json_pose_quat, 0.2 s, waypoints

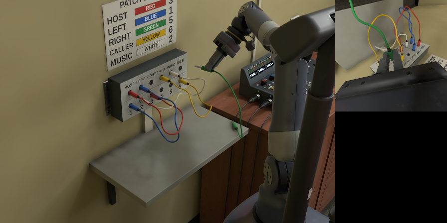R 467 -103 290, 20 65 -74, -19 76 62, 13. Camera -412 912 953, 62 -58 -53, -68 -73 0
{"arm": {"position": [0.467, -0.103, 0.290], "rotation": [0.127, -0.056, 0.930, 0.340], "gripper": 0.013}}

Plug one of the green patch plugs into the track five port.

{"arm": {"position": [0.518, -0.102, 0.266], "rotation": [0.151, 0.018, 0.917, 0.369], "gripper": 0.000}}
